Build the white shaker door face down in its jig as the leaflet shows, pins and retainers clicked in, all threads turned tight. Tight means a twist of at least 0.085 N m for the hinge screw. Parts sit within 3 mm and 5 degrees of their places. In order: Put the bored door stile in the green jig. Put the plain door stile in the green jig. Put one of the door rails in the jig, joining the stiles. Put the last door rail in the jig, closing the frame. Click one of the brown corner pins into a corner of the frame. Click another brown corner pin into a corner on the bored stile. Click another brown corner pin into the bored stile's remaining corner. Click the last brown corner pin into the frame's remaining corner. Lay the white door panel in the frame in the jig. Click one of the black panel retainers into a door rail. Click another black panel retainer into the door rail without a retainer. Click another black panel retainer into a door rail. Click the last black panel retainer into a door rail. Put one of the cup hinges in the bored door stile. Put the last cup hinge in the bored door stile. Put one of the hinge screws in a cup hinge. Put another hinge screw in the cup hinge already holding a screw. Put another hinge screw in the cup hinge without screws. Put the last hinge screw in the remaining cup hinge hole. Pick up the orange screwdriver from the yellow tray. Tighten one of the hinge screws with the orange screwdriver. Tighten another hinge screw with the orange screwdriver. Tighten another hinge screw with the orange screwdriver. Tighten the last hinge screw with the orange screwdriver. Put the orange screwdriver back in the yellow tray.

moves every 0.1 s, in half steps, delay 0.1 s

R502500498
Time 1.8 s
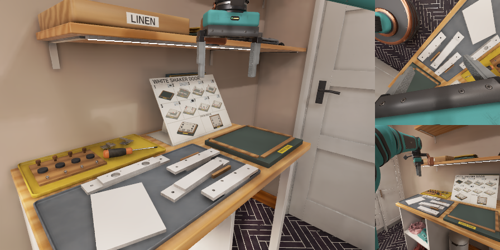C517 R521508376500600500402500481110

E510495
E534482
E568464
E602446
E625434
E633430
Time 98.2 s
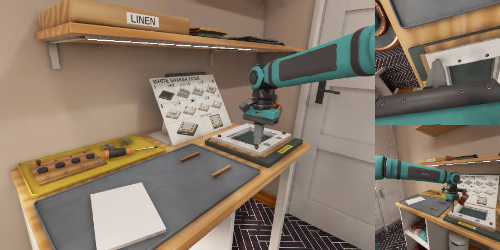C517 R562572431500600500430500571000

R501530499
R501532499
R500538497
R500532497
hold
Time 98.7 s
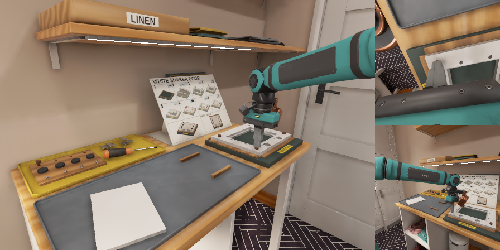C517 R563574431500600500430500571000

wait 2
R499512499
R494494497
R474480495
R445470491
R409470487
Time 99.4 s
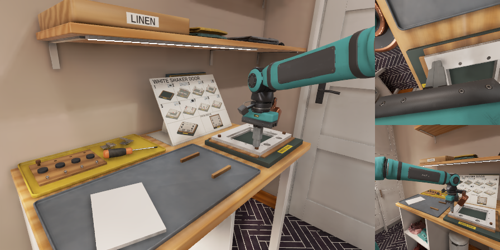C517 R560572431500600500430500571000

R380480483500500500530
R363490480
R353496479
R353498479
R350500479
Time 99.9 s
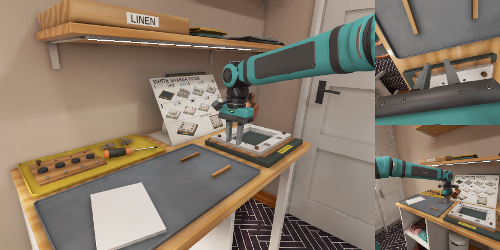C517 R534569428501600500430501571030

R350500479
R351502480
R351502480
R351502480
R350500479
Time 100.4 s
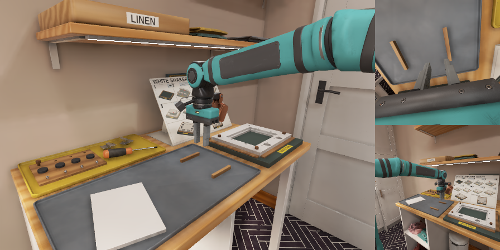C517 R506569424501600500430501571030

R350500479
R351500480
R351500480
R353502479
R353502479
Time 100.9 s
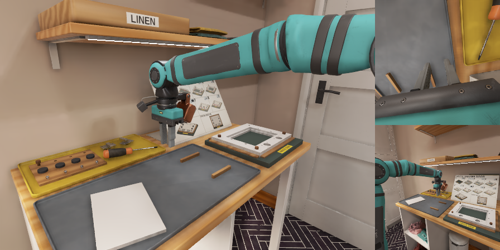C517 R477569421501600500430501571030

R353502479
R353500479
R353500479
R353500479
R353502479
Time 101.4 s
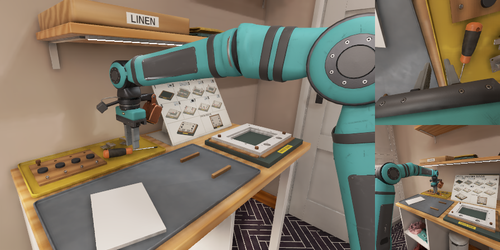C517 R448569417501600500430501571030

R353502479
R354500480
R354500480
R354500480
R354502480
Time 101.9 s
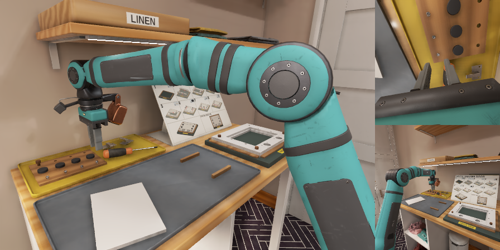C517 R419569413501600500430501571030

R353502479
R354504480
R356510479
R361516481
R382526483
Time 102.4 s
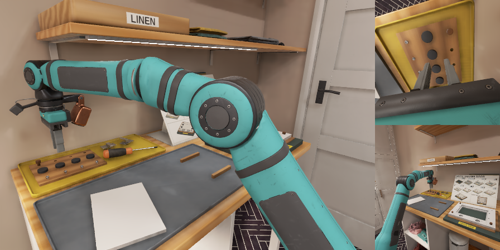C517 R390570409501600500430501571030

R409530487
R448526491
R474514495
hold
hold
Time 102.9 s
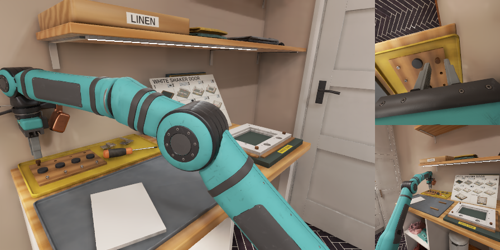C517 R378575408500600500430500571030

hold
hold
hold
R504498499
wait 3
R503510500
R503520500
R503530500
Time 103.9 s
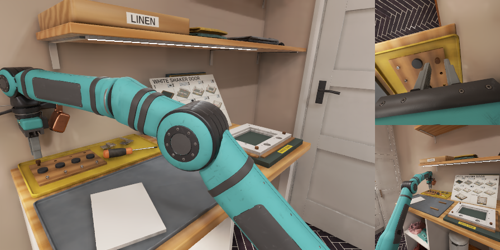C517 R379575408500600500430500571030

R501530499
R503522497
hold
hold
hold
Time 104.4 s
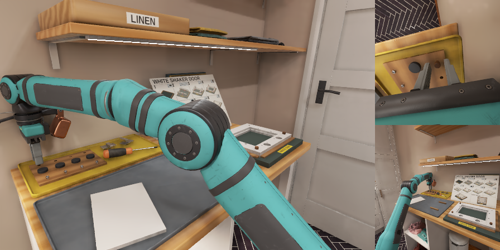C517 R379580408500600500430500571030

R501500499501500501470
hold
hold
hold
hold
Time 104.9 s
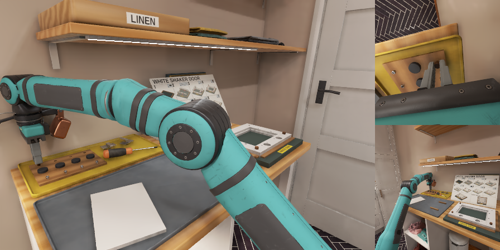C517 R379580408500600500430500571011

hold
R503488500
R506476500
R521458507
R541448518
R575442535
R604444549
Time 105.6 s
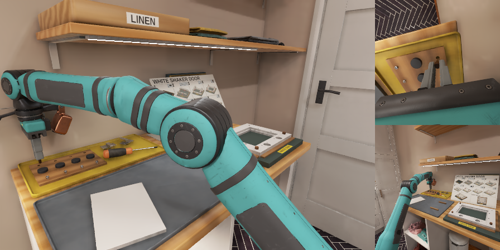C517 R382574410500600500430500571011

R626454557
R639468564
R642482567
R643492568
R643496568
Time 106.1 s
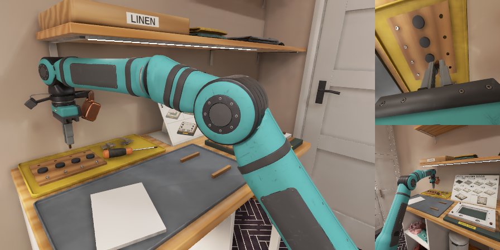C517 R406567421499600500430500571011

R645498567
R645498567
R645498567
R645500567
R645500567
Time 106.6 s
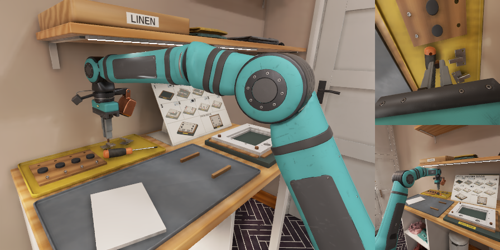C517 R433567435499600500430500571011

R645500567
R645498567
R643498568
R643498568
R645500567
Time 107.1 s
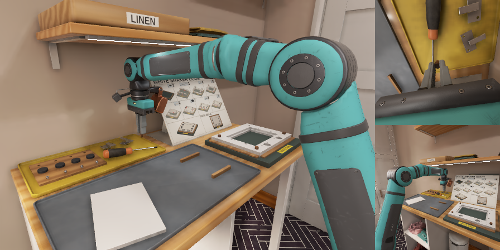C517 R461567448499600500430500571011

R645498567
R645500567
R645500567
R645500567
R643500568
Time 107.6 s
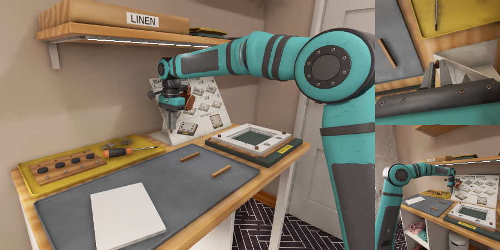C517 R489567461499600500430500571011

R643500568
R643498568
R645498567
R645498567
R645500567
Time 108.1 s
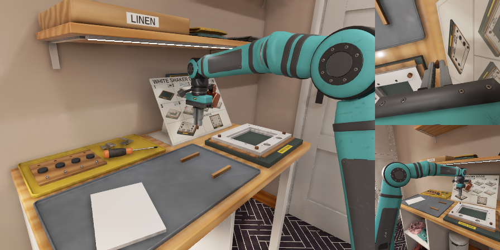C517 R516567475499600500430500571011

R643500568
R642500567
R642500567
R642500567
R643502568
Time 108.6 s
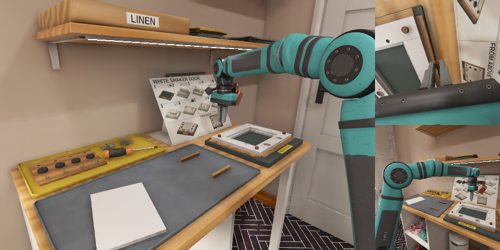C517 R544567488499600500430499571011

R643504568
R639506564
R621510554
R595514543
R560514528
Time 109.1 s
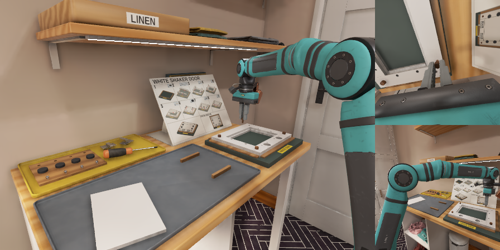C517 R570568501499600500430499571011

hold
hold
hold
hold
hold
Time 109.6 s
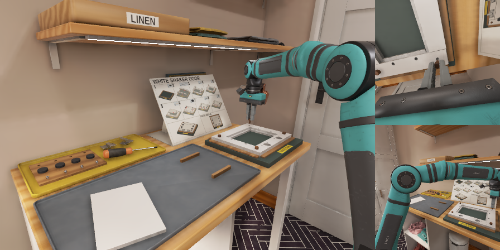C517 R576569503500600500430500571011

hold
R497500497
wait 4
R499506499
R499512499
R500518500
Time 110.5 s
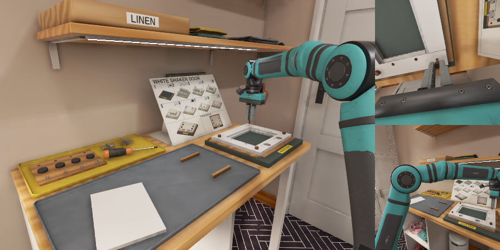C517 R575570503500600500430500571011

R501518499
R500518500
R499516499
R497518500
R499522499
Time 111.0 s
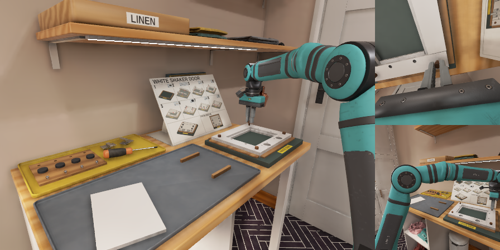C517 R575573504500600500430500571011

hold
hold
hold
R499504499
R499502499500498500510
R499502499500498500509
